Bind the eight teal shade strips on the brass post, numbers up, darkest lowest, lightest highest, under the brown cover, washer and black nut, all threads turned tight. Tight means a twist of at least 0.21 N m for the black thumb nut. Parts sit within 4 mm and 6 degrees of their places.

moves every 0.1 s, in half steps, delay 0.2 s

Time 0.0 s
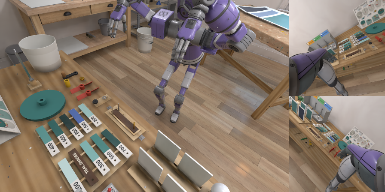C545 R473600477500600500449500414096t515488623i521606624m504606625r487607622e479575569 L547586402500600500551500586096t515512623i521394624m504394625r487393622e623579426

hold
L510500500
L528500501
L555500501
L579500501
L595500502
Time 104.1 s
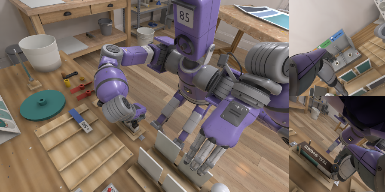C545 R501644350502600500552499586034t515522625i523571626m506571625r490541565e473595397 L543587294500600500569500572096t515512623i521394624m504394625r487393622e617587303

R498500500500396502500e535456488
R498500500500392502500
R500500500500394500500e505480507
R500500500500396500500
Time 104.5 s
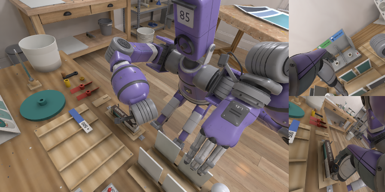C545 R501644350500600500474500597034t515522625i523571626m506571625r490541566e483584391 L543587294500600500570500572096t515512623i521394624m504394625r487393622e617587303

R500500500498394500500
R500500500498396500500e480482535
R500500500500394500500
R502500500500394500500
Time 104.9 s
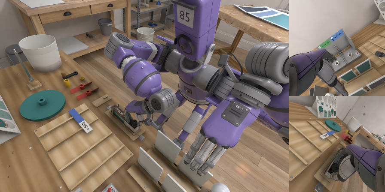C545 R501644350500600500413500549034t515522625i523571626m506571625r490541566e482581394 L543587294500600500569500572096t515512623i521394624m504394625r487393622e617587303

R500498500500396498500
R500500500500394498500
R500500500500394500500
R500500502500396500500
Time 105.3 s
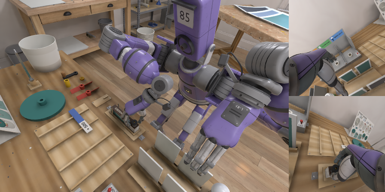C545 R501644349501600500404501471034t515522625i523571626m506571625r490541566e474579406 L543587294500600500569500572096t515512623i521394624m504394625r487393622e617587303

R500500502500394498500
R498502500500396498500e462540593
R498502500498398498500
R498500500498404498500
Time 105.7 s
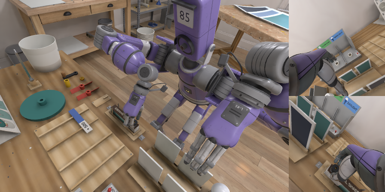C545 R501644350500600501454501411034t515522625i523571626m506571625r490541566e463586425 L543587294500600500570500572096t515512623i521394624m504394625r487393622e617587303

R498500500500410498500
R498500498500420498500
R498500498498448498500
hold
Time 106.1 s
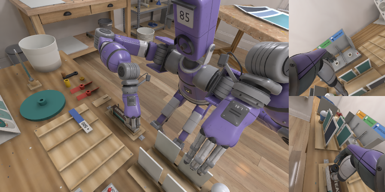C545 R501644350500600501523501403034t515522625i523571626m506571625r490541566e458595438 L543587294500600500569500572096t515512623i521394624m504394625r487393622e617587303

hold
hold
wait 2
Rt500507500i500494500m500495500
R500500500500504500500i500493500
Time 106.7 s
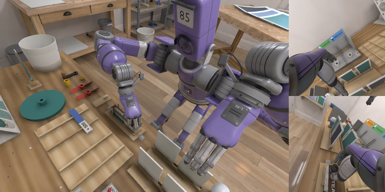C545 R501644350500600500538500407034t515522625i523571626m506571625r490541566e457598438 L543587294500600500569500572096t515512623i521394624m504394625r487393622e617587303

R500500500500508500500t500507500i500493500m500495500
R500500498500512500500t500501499i500493499m500495500e502488502
R500500498502532500500t500501499i500498499m500495500
R500500500502556502500m500495500
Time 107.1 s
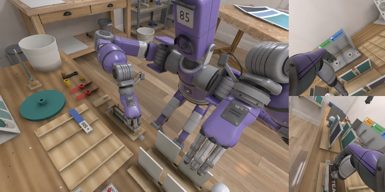C545 R501644350501600500534500406024t515527625i524565626m506566625r490541566e457598438 L543587294500600500569500572096t515512623i521394624m504394625r487393622e617587303

R500500502500578502500t501504499i500497499m500499499e506488477
R500500500500592500500t501509498i499494499m500497498r500500499
R500500498500602500500t502515496i499491498m500494497r500500497
R500502498500606500500t502518496i498491498m500492497
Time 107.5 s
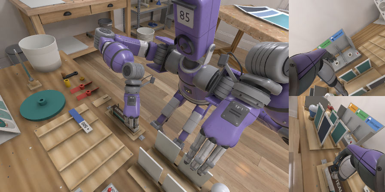C545 R501644350500600501489501401022t514526624i524564625m506563626r490541566e458594436 L543587294500600500569500572096t515512623i521394624m504394625r487393622e617587303

R500502500500604500500r500500497e543462404
R502502500500606500500t504517495r500500497
R502504500502606502500t504517495i499491497e556464406
R500504500502604500500r500500497
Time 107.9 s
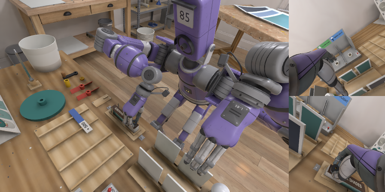C545 R501644350501600500421501438020t513528624i524563626m506563625r490541562e464587419 L543586294500600500569500572096t515512623i521394624m504394625r487393622e617587303

R500504500502604500500e552482430
R502504500502604500500t504516496r500501497
R502504500502604500500e545492449
R500504500502606498500e543488459
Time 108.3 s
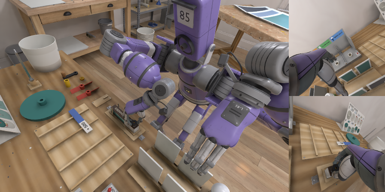C545 R501644350500600499401500513020t513528624i525562625m506563625r490541559e475581402 L543586294500600500569500572096t515512623i521394624m504394625r487393622e617587303

R500504498502606498500t505517495r500501498
R502504498500606498500
R502504500500606498500e505518483
R500504500500606498500
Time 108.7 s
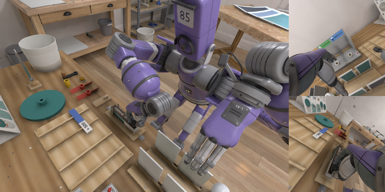C545 R501644350499600500439500579019t514528624i525562625m506563625r490542556e484580393 L543587294500600500569500572096t515512623i521394624m504394625r487393622e617587303

R500504498500608498500
R500504500500604498500
R498504500500606498500
R498504500500606498500
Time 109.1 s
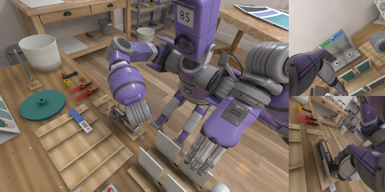C545 R501645350499600500523500597020t514528624i525562625m506563625r490542556e481585393 L543587294500600500569500572096t515512623i521394624m504394625r487393622e617587303

R498504500498606498500
R498504500498606498500
R498504500498608498500
R498504500498608498500e457494586
